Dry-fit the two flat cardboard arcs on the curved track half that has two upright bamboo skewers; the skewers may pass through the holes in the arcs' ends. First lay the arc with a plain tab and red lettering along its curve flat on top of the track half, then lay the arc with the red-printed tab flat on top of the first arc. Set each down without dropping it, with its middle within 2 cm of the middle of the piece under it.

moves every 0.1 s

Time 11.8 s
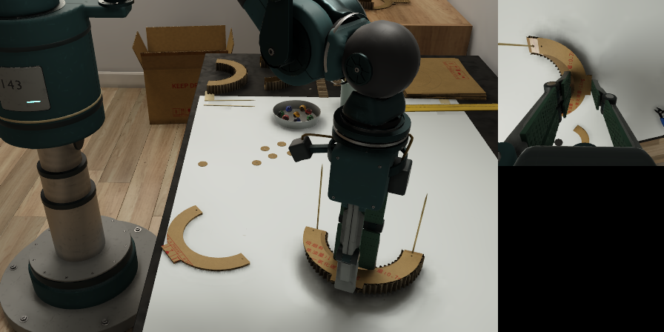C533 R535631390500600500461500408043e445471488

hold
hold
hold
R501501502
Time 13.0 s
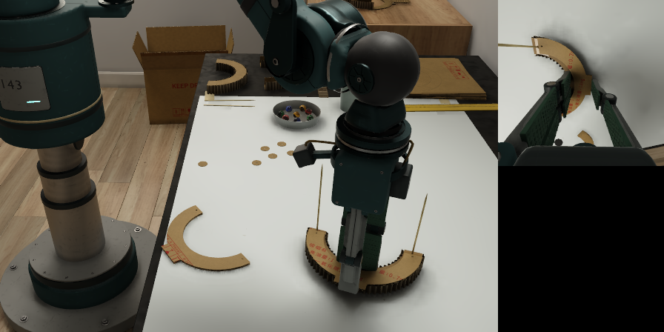C533 R537635393500600500462500408043e447473488

hold
hold
R500500500500500500517
hold
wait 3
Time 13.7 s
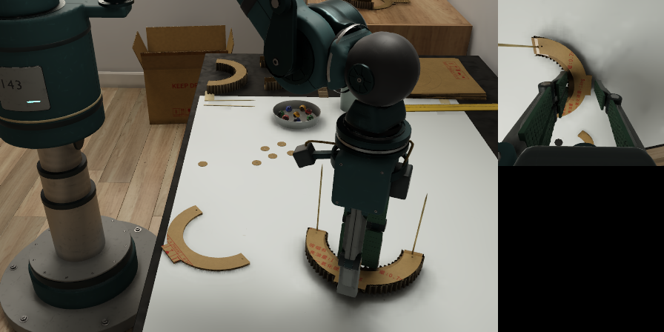C533 R537635393500600500462500408060e447473488

hold
hold
hold
R500491500
R499480500499501500500
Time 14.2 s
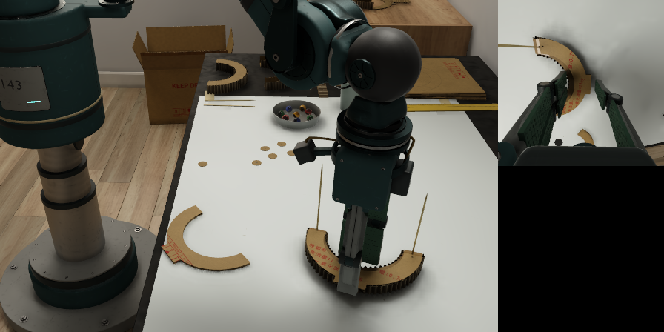C533 R537632393500600500462500408060e446472488

R495470500497502497500
R490467500494504493500
R482468501491505491500
R476473501489506489500
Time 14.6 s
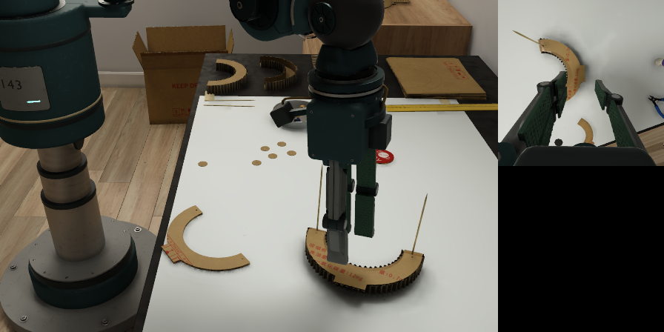C533 R533619393508599491457496410060e438457495

R470479501488507488500
R467485502489507488500
R466491503490507489500
R464495504490508489503
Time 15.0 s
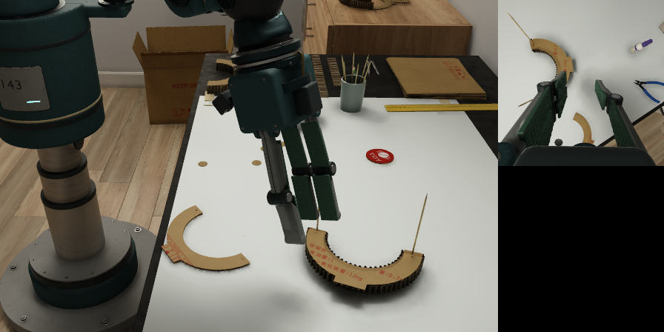C533 R517612395526592470444489418060e424441504

R462499506491509490500
R458501508494510492500
R459504512502510498500
R461506514510510504500
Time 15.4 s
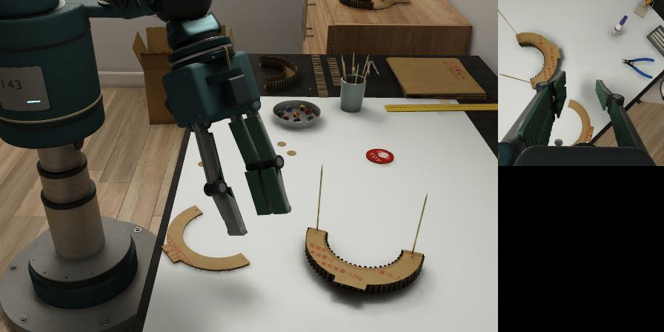C533 R500613398531587461433491427063e415433508

R465508514514509507500
R467509515515508509500
R469511516515508510500
R471513517515507510500
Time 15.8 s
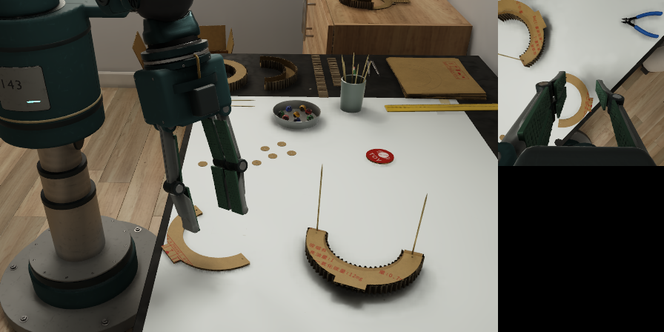C533 R485617406518595476424498435063e412432507

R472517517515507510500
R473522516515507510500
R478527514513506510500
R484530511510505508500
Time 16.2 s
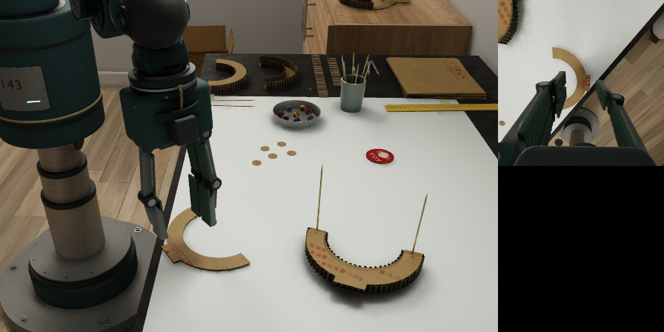C533 R472628413503600495417500444063e413437501

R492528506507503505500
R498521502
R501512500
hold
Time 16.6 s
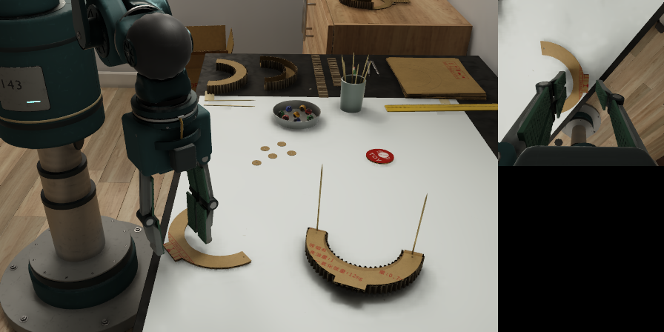C533 R471636414501600499416500445063e417443495

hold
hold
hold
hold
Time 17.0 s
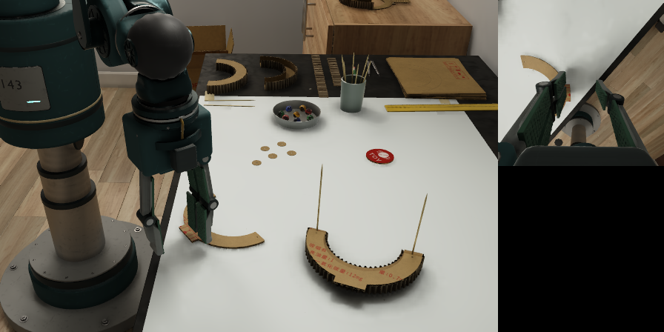C533 R471636414500600500416500445063e417443494

hold
R503500507500499500500
R506500515
R509499521500499500500
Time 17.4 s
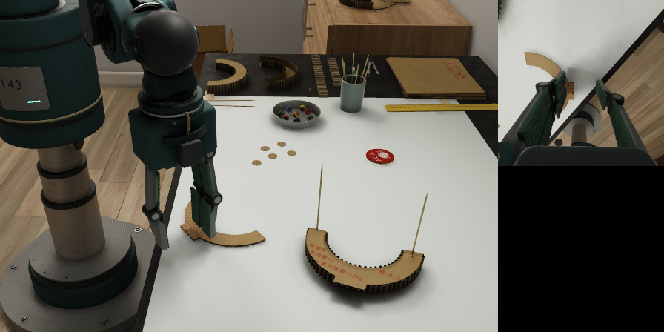C533 R473636419500600500417500444063e418443496

R510500522500499500500
R509500520
R507500515
R504500508
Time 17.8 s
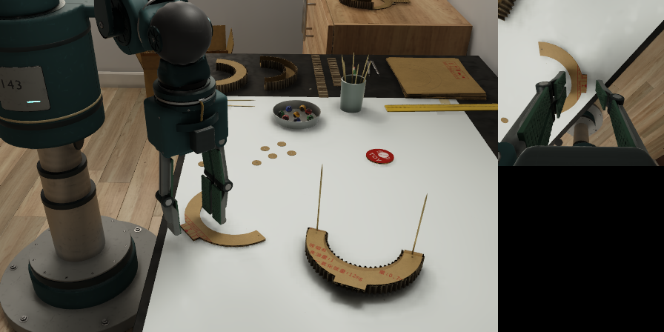C533 R477635427500600499417500444063e420441500

hold
hold
hold
R501504502
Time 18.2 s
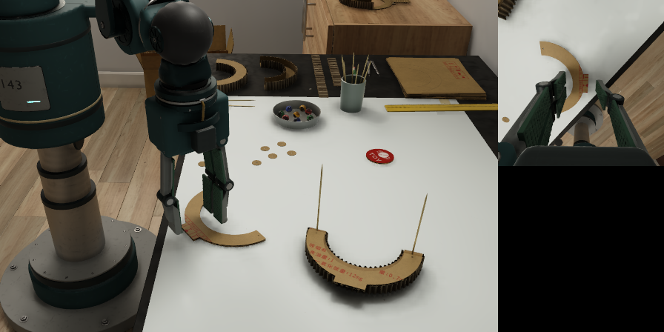C533 R477636427500600500417500444063e421441500

R501508504500499500500
R501510503
R501509502
R501507501
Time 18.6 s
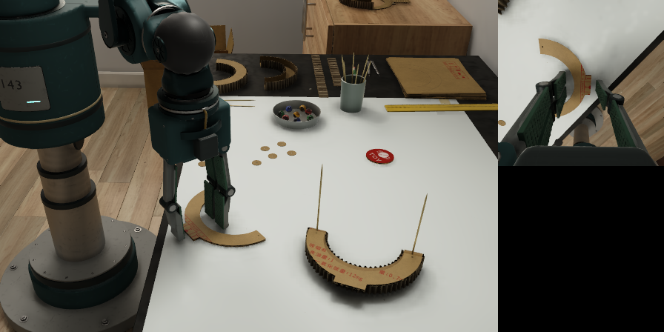C533 R477640428500600499418500443063e423443499

R500505500
hold
hold
R500501500500500500477
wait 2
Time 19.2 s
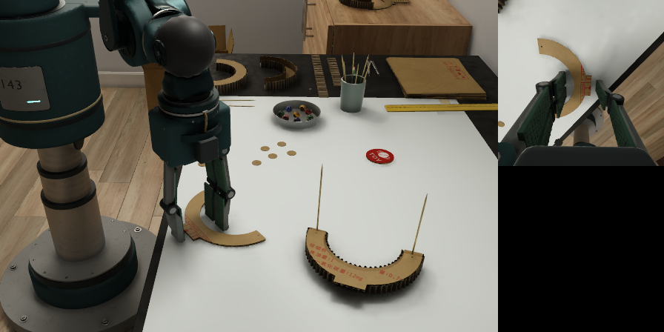C533 R477641428500600500418500443063e423444498

hold
hold
hold
hold
hold
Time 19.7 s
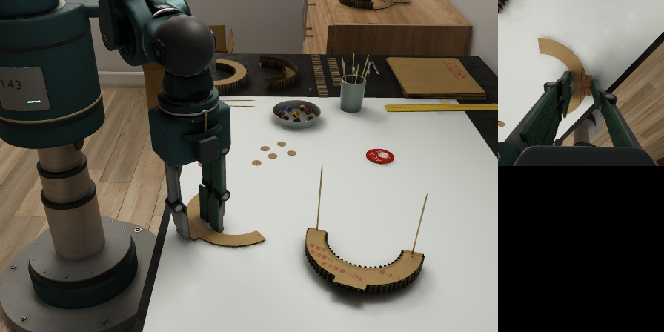C533 R477641428500600500418500443043e423444498

R500492500
R501481499
R504470497
R509464493
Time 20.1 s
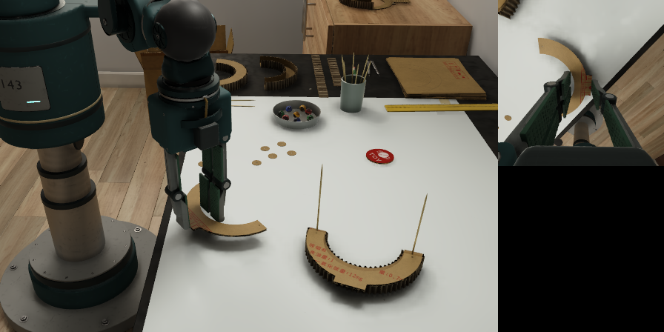C533 R478633427500600500418500443043e420439502

R518464487
R528468479
R535477473500497500500
R538485471499492499500
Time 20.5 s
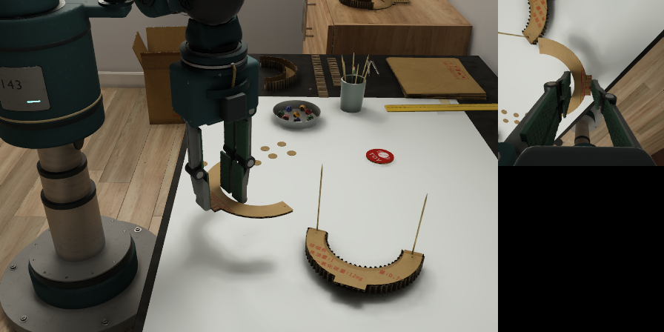C533 R489618419499600501419500441043e420437505

R539493470499489499500
R539497471499487499500
R538501471499485498500
R537502472498484498500
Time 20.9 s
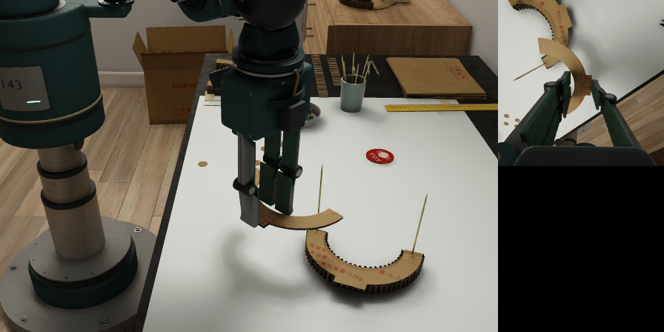C533 R506616406499600502432500426043e428446499

R536504473498485498500
R537507474499485498500
R538510474499485498500
R540513476498486498500
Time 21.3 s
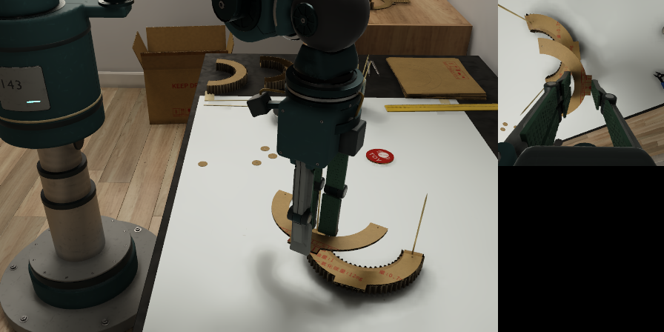C533 R523619394499600502451501413043e436459492

R536519483498489499500
R529523491498492499500
R519522498498495498500
R509518503
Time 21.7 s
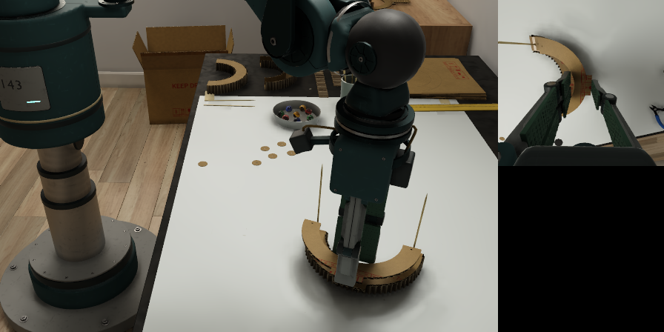C533 R535628389499600501463500407043e445471488

R503511504
hold
hold
hold
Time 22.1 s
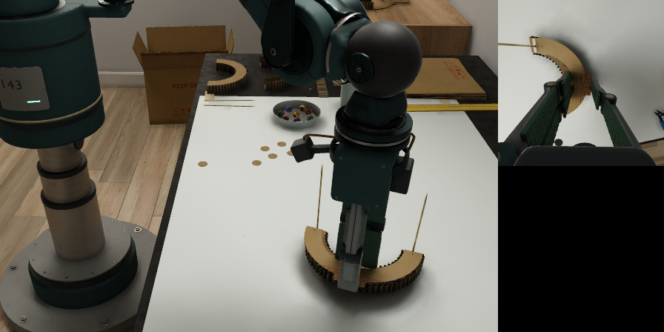C533 R536631390500600500463500407043e445471488

R501502502
R502503504
R502504504
R502504504
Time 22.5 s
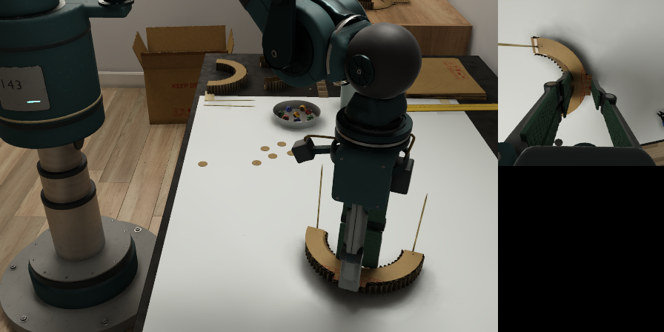C533 R537632392500600500463500407043e446472488

R502505504
R501504503
R501503501
R500502500
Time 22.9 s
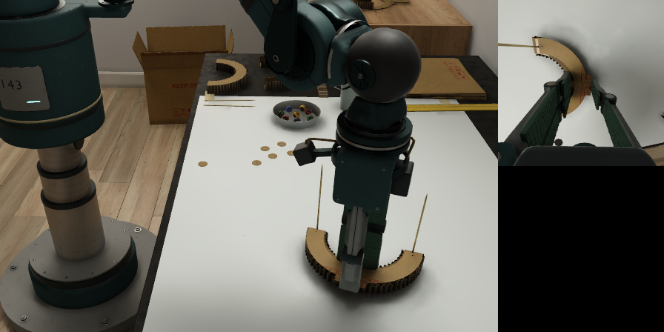C533 R537634393500600500463500407043e447472488

hold
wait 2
R500501500500500500517
hold
hold
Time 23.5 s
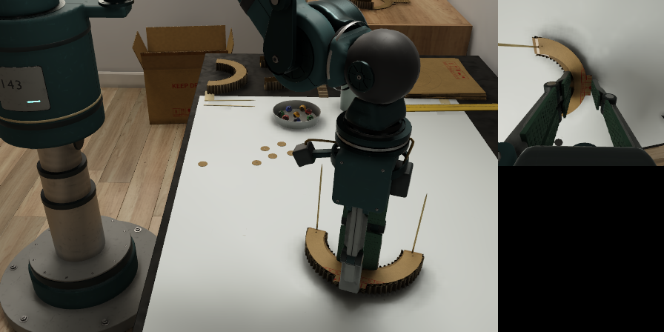C533 R537634393500600500463500407043e447472488

hold
hold
hold
hold
hold
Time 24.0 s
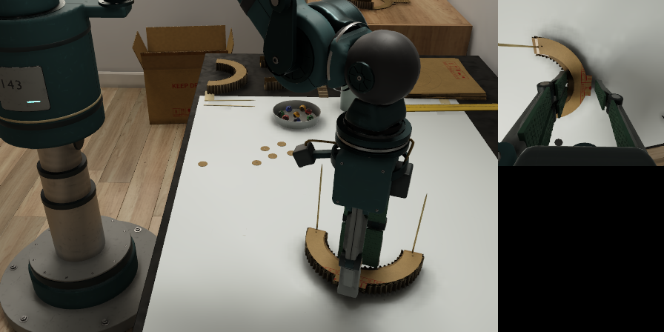C533 R537634393500600500463500407060e447472488

R500490500
R500479500500500500504
R499469500497500497500
R497465501493500493540
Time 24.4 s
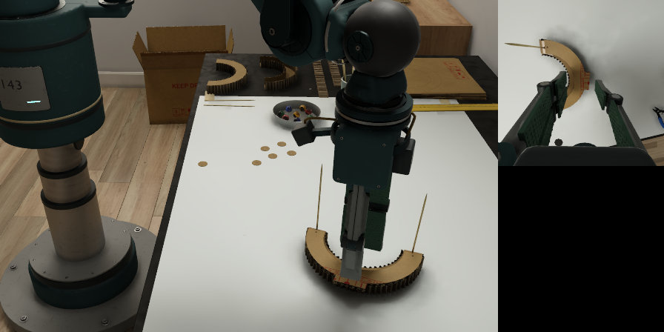C533 R537624393503600497463498407064e444467491

R494461503490500490540
R492461503488500489540
R490463503487500488540
R488465504486500487540
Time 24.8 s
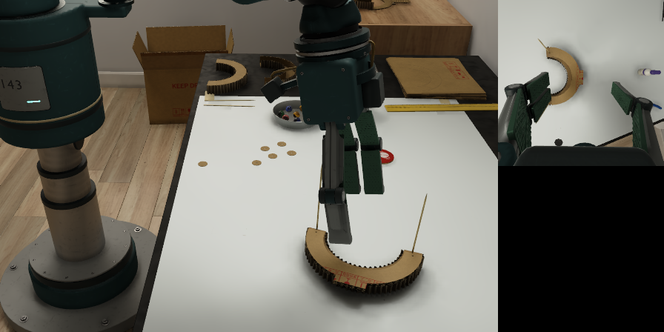C533 R533607394520596479462487408136e432447502

R486466505486500488538
R484466507487500488500
R482469507489500490500
R481472507490500492500
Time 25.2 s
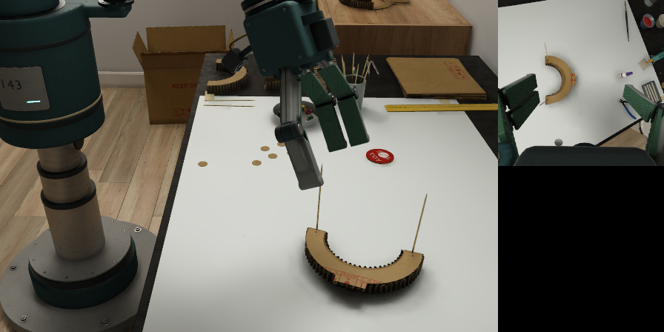C533 R526592397535586462459477412164e419431514

R484478505493500494500
R488484504496500496500
R494492502498500498500
hold
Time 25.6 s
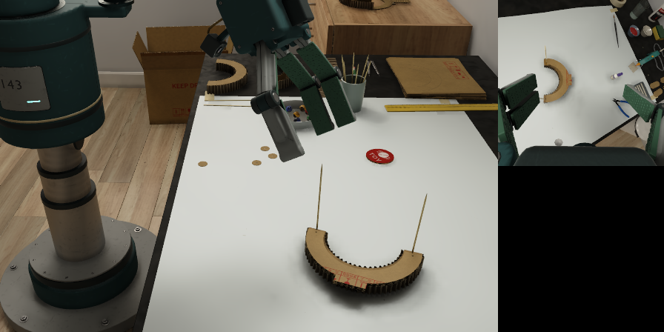C533 R521586399539581457458474413164e413425520

hold
hold
hold
hold
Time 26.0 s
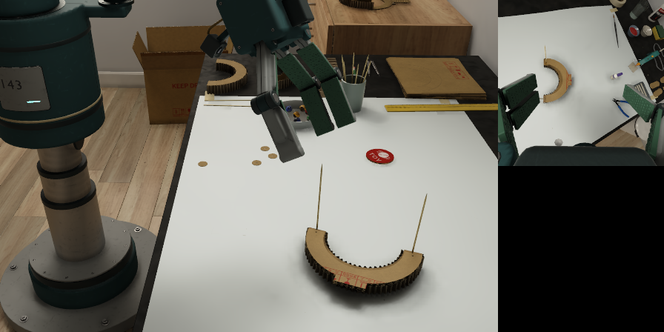C533 R521586399539581457458474413164e413425520

hold
hold
hold
hold
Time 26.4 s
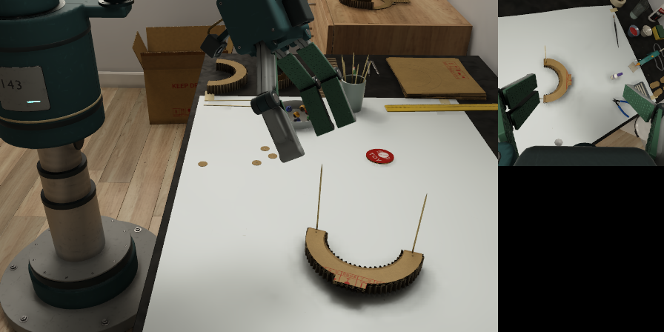C533 R521586399539581457458474413164e413425520

done
